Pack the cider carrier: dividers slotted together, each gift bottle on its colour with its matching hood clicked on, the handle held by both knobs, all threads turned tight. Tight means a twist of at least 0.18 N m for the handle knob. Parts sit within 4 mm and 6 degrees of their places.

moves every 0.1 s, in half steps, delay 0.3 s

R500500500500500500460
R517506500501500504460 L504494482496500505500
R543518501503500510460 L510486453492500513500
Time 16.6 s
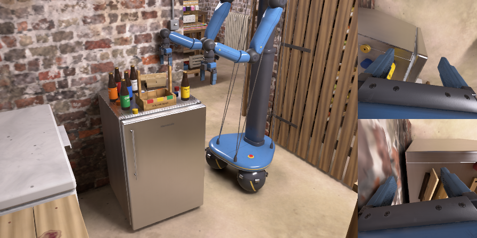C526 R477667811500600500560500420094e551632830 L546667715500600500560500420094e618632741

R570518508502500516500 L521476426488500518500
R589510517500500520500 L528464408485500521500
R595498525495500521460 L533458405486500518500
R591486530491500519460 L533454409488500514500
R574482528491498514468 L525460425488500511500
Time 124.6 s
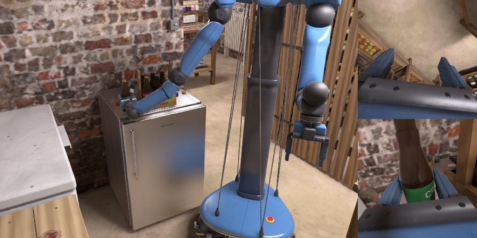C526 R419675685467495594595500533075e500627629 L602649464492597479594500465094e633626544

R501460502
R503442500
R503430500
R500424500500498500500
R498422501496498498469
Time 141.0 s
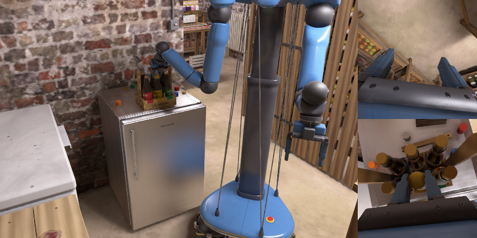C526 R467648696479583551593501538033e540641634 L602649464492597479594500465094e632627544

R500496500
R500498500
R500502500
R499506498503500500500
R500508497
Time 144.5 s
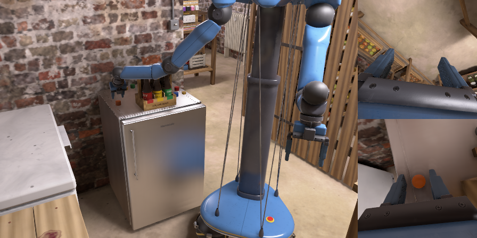C526 R404684702480582553593499536050e491618647 L602649464492597479594500465094e633626544

R502536499
R500540500
R499536498
R500526500
R500514500501500502460
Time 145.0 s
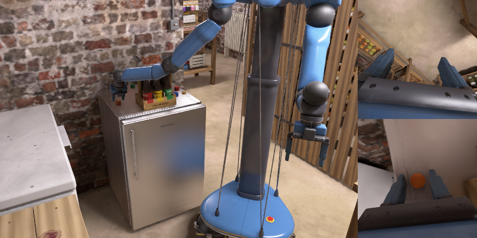C526 R404690701479583552593500537050e489616648 L602649464492597479594500465094e633626544

R500504500501500502460
R502500499500500500460
hold
hold
R500500500500500500461
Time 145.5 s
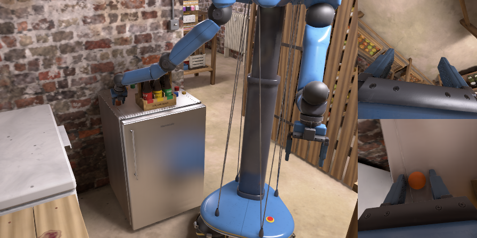C526 R404694701479582553593500537050e487614648 L602649464492597479594500465094e633626544

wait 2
R500498500
R500484500
R500464497
R505446484496508501500
R513436463490516503500
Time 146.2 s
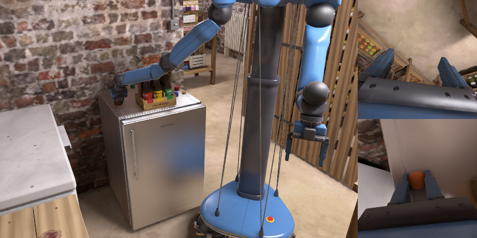C526 R404693701479582553593500537033e488615648 L602649464492597479594500465094e633626544

R524442431486526505500
R534454404480536507500
R539468390476540505500
R540478388475542506500
R540484385475542506500
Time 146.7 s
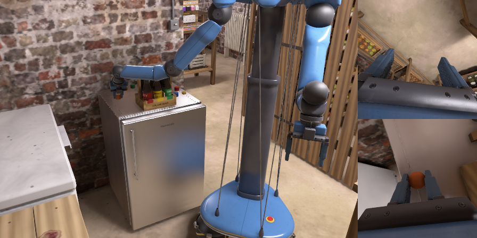C526 R408679690483586548597506523033e496623641 L602649464492597479594500465094e633626544

R542486384475542506500
R540488385475540506500
R542490384475540506500
R542490384476540505500
R539490383476540505500
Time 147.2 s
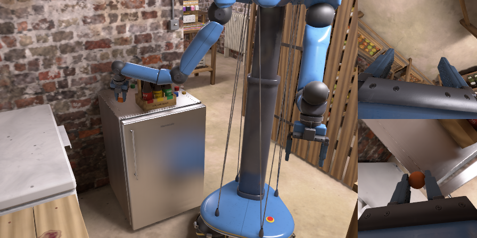C526 R419673658492595531597514482033e503629632 L602649464492597479594500465094e632626544

R539490383474540504500
R540488385474540504500
R540486385476540505500
R542486384475540503500
R542484384477540502500
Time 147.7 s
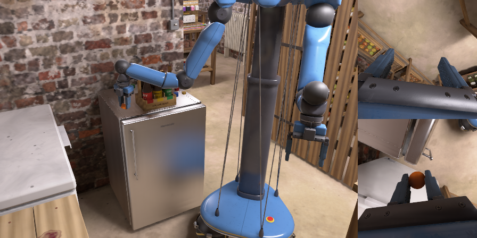C526 R430670626495599511582510444033e510633625 L602650464492597479594500465094e632626544

R543482385477538502500
R541478386477538499500
R542476388478538496500
R545472388478538496500
R546468390479538495500
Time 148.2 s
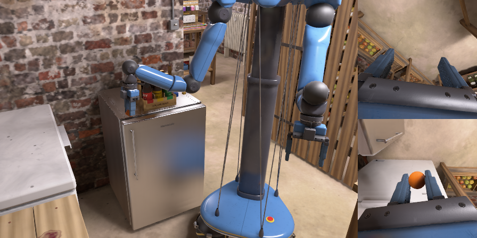C526 R441665594492599492556498417033e518635619 L602649464492597479594500465094e632626544

R546466390480538492500
R546466393480538492500
R546466396480536492500
R543468402480534492500
R535474423484526495500
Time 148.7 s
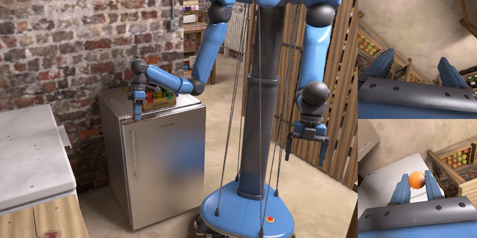C526 R454656563491597477523479405033e521636612 L602649464492597479594500465094e632626544

R525480445489518495500
R513488471493510497500
hold
R500500500499500498500
hold
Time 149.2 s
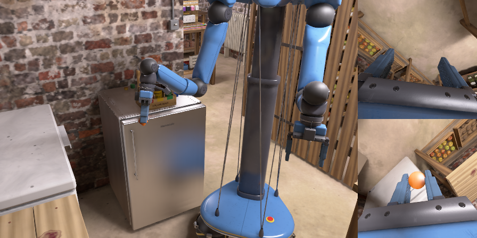C526 R463649542488593466498466406033e523635607 L602650464492597479594500465094e633626544

hold
R498490501e500490500 L500490500e500490500
R500472500e500474500 L500474500e500474500
R500458500e499462498 L500458500e500462500
R501452502e498458497 L501450502e499458498
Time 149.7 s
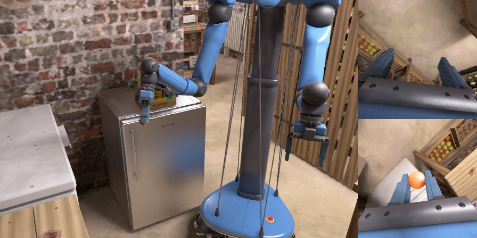C526 R463649542489593465497465406033e523634607 L602649464492597479594500465094e632626544

R500452503e499458498 L501452502e499458498
R500458500e500460500 L500458500e500458500
R500470500e504462502 L500470500e502462503
R500486500e505476504 L500486500e501476504
hold
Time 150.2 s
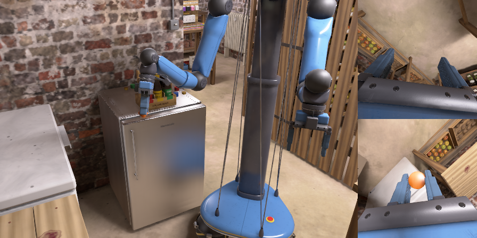C526 R463638542489593465497465406033e522625606 L602638464492597479594500465094e632617544

hold
hold
hold
hold
B494501496
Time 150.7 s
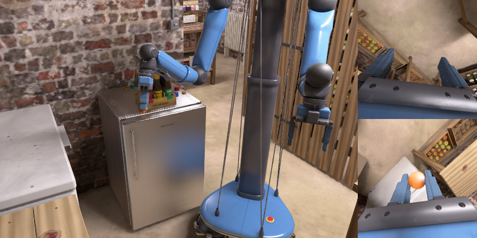C526 R463634542489593465497465406033e523620607 L602635464492597479594500465094e633611544

B482504489
B469507481
B457510474
B449513469
B443514466
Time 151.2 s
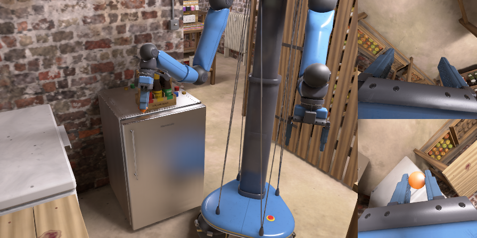C526 R463635551488593467494466406033e526620615 L600636468492598480592500462094e634611549

B441515464
B443514464
B448513467
B455511472
B465509477
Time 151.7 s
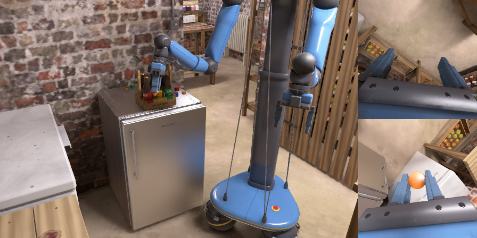C526 R475634599483593467482464408033e544620652 L600634499488597480586500450094e642611572

B476506484
B489503492
B496498497
B495492495
B487486490
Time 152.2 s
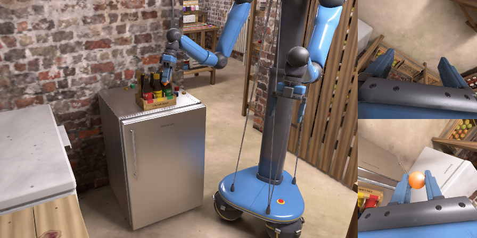C526 R484633624480593469475464410033e557620672 L601634515487597481582500443094e648611585

B480481485
B475476481
B470472478
B467469476
B466468474
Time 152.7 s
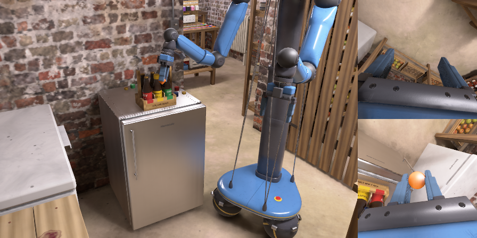C526 R478635640479593471471465411033e554620686 L590635526486598483580500440094e642611595

B466467474
B467468474
B469469475
B471471476
B474475480
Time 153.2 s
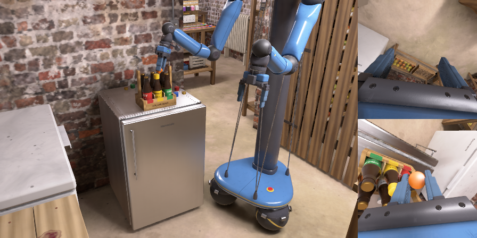C526 R472634683477593472462465414033e552620721 L572635559485597484573500432094e630611622

B479480484
B484485488
B490490492
B497495496
B502493496
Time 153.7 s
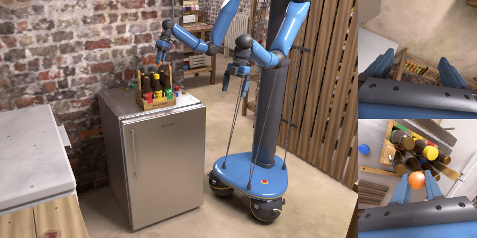C526 R471634715474593473456464417033e553620746 L561634584483597484568500427094e624611641

B503483490
B504470482
B505458476
B506450472
B506446469
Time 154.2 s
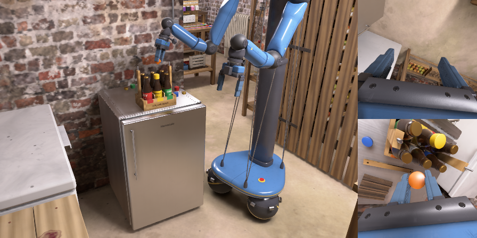C526 R466633723473593476453465419033e548620754 L552635589482597486566501424094e615611647

B506446468
B506449470
B506455473
B505463478
B504474484
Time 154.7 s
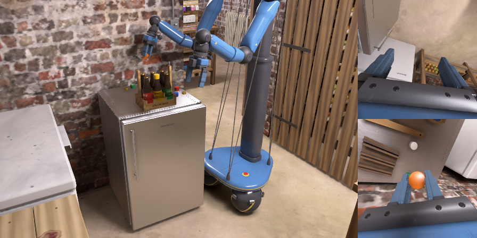C526 R445635763471593477445465424033e533620779 L515634620482597487557500418094e590611666

B502486491
hold
hold
hold
hold
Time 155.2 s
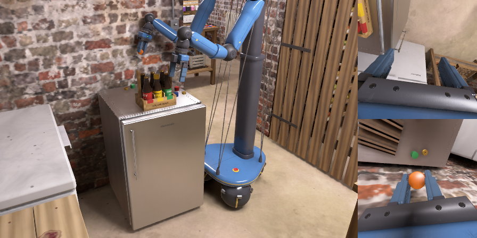C526 R435635785470593479440465428033e523620798 L497634638481597488552499414094e571611682

hold
hold
hold
hold
hold
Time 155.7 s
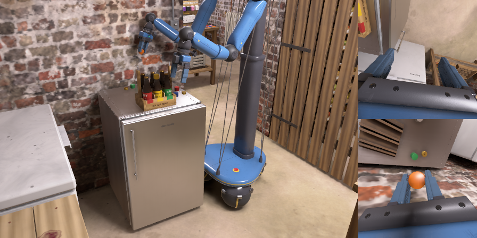C526 R436634783470593480440465428033e523620798 L498634636481597488552500415094e571611681

hold
R518498467493508493500
R533500437485516486500
R544500414482520481500
R553498400476524478500
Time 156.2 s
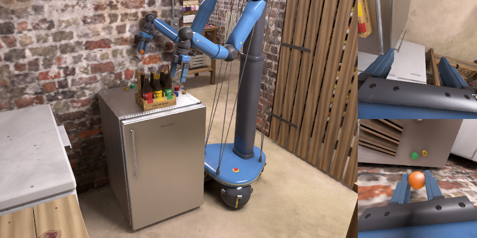C526 R438634781471593478438464430033e523620797 L498634636481597488552500415094e571611681

R558494392475526476500
R560494392476524473500
R560494392477524472500
R560494395479524471500
R561494397479524468500
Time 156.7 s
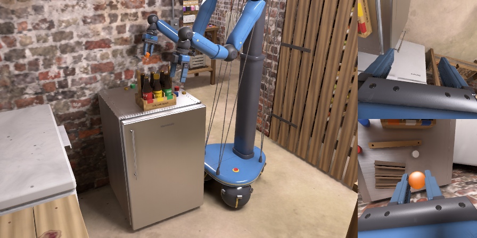C526 R452633753484592464417468454033e527621791 L498634637481597488552500415094e571611681

R561498397481524467500
R560510402481524467500
R557522412483522470500
R540532436488516477500
R523536464492508486500
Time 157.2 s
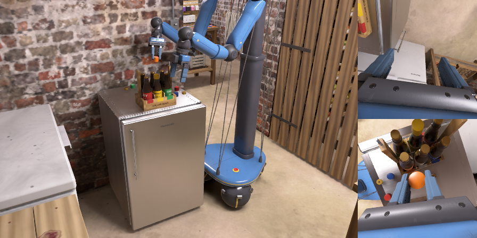C526 R469634724501586450403489480033e531621786 L498634637481597488552500415094e571611681

R509524486
R502508499
hold
hold
hold
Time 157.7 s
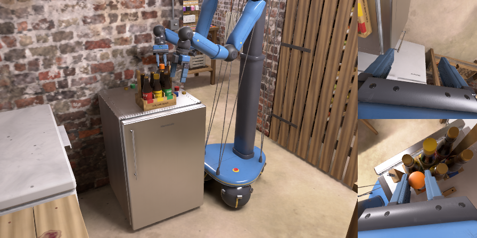C526 R475640715507583444401500488033e534622785 L498634637481597488552500415094e571611681

hold
R501508502
R501518502
R500522503
R500520503
R501522502500502500500
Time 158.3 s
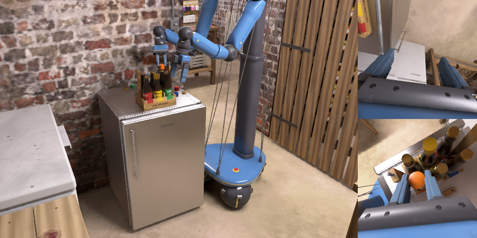C526 R475642715507583444401500488033e535622786 L498635637481597488552500415094e571611681

R502524499
R500522500
R500518500
R500518500
R501524502
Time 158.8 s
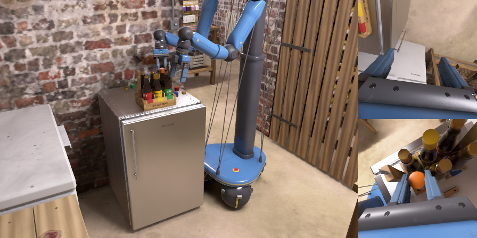C526 R475647715507583444401500488033e537623787 L498634637481597488552500415094e571611681

hold
R500524500
hold
hold
R501512502
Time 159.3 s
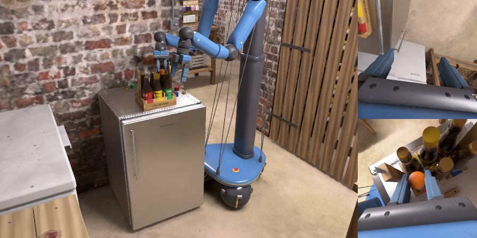C526 R475649715506582443401499488033e537623787 L499634637480597488552500415094e571611681

R500502500
R499490498
R500480500
hold
R503488500
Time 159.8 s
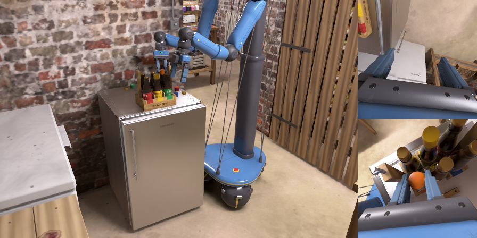C526 R475649715507582444401500488033e537623787 L498635637481597488552500415094e571612681

hold
hold
hold
R500502500
R500506500
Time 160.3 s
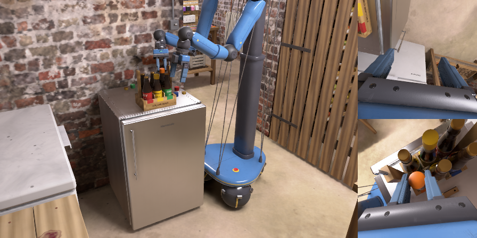C526 R475647715507583444401500488033e536623787 L498634637481597488552500415094e571611681

R501508502
R501506502500500500511
R501504502
hold
R501498502
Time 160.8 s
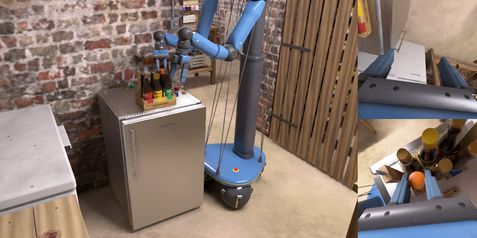C526 R475648715507583444401500488033e537623787 L498635637481597488552500415094e571611681

hold
hold
R501498502
R501480502
R501460502
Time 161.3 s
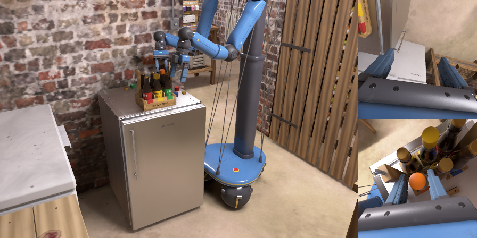C526 R475649715507583444401500488044e537623787 L498634637481597488552500415094e571611681

R500454507501496502500
R502462520505492504507
R513484542515484511500
R525510566527474517500
R537542582535464521500
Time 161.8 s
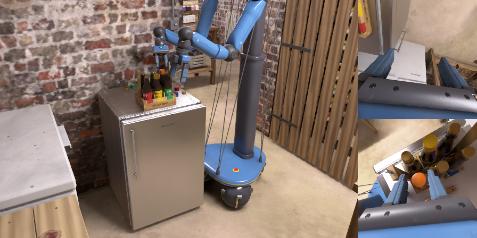C526 R475640717507584446401499485043e534622786 L498635637481597488552500415094e571611681

R542568588539460524500
R545580586539460524500
R544584582538460522500
R540586580538462519500
R538588576537466517500
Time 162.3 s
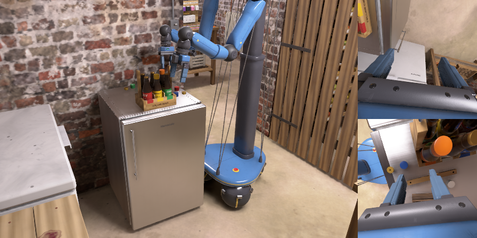C526 R485653739501597477413490452051e547625792 L498634637481597488552500415094e571611681

R534590567532468517500
R528588556528472515500
R521574539520480510500
R512554521511488505500
R504530509504496502500
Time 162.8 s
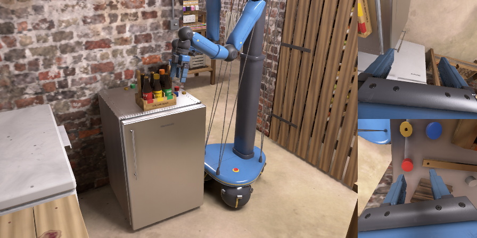C526 R495678758487599508434498425051e564626804 L498634637481597488552500415094e571611681

hold
hold
hold
R503516500
R503534500
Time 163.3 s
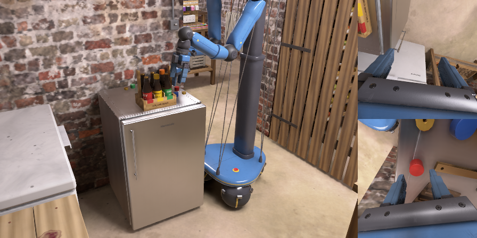C526 R496685761484598512438500421051e566626806 L498635637481597488552500415094e571611681

R502538499
R499534498
R500524500
R500512500501500502460
R500504500501500502460
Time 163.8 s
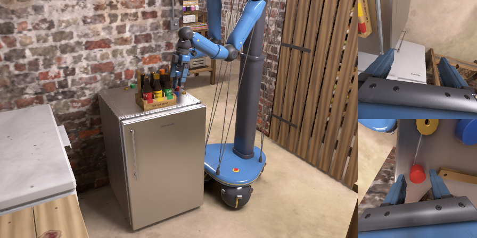C526 R497692761485598512438500421051e566626806 L498634637481597488552500415094e571611681

R500500500500500500460
hold
R500500500500500500465
hold
R500498500
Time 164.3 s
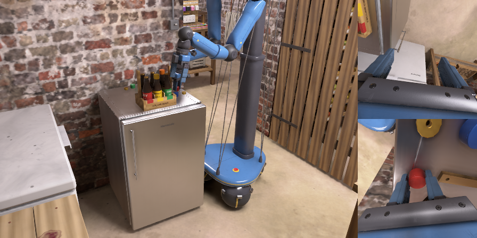C526 R497695761484598512438500421034e565626806 L498634637481597488552500415094e571611681

R500484500
R500466500
R495446494
R486432483500502500500
R469422468
R457416454500502500500
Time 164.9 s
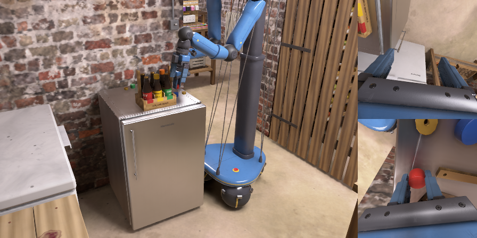C526 R496690761484598512438500421033e566626806 L498634637481597488552500415094e571611681

R447418444498502501500
R441424439498502501500
R440430437498502501500
R440432435497500502500
R440434430496498505500
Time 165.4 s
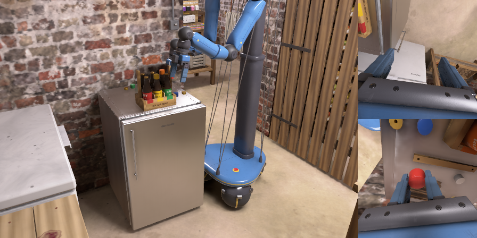C526 R485667749483598511437498422033e555626797 L498634637481597488552500415094e571611681

R438436428496496505500
R440438427496494505500
R444442422496492505500
R452448414500490503500
R460454408502488499500
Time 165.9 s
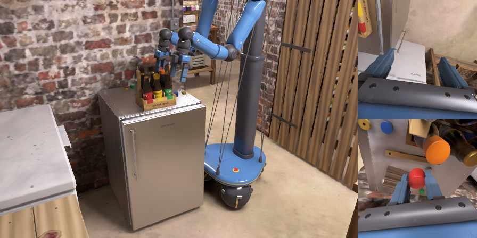C526 R466647728480598508439494421033e532619775 L498634637481597488552500415094e571611681

R469460402503484498500
R473468398504482495500
R479486399504480495500
R483506408504478495500
R490528438502484499500
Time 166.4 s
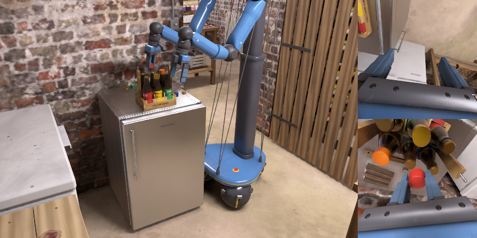C526 R455635702480598508449497414033e517603754 L498634637481597488552500415094e571611681

R493538470500490500500
R499528491
hold
hold
hold
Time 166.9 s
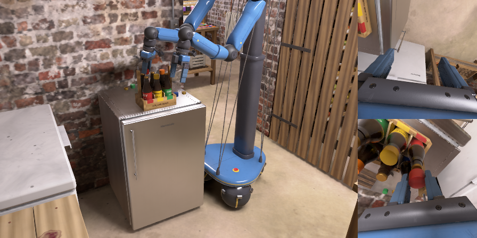C526 R452641687482598509461501408033e513592744 L498635636481597488552500415094e571611681

R500500500
hold
R500506500
R498514501
R498520501
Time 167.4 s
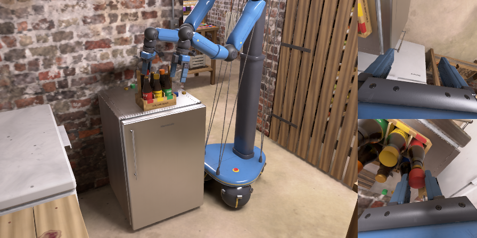C526 R452641687482598508461500408033e513593744 L498635637481597488552500415094e571611681

R498520501
R500522500
R500524500
R500524500
R500522500
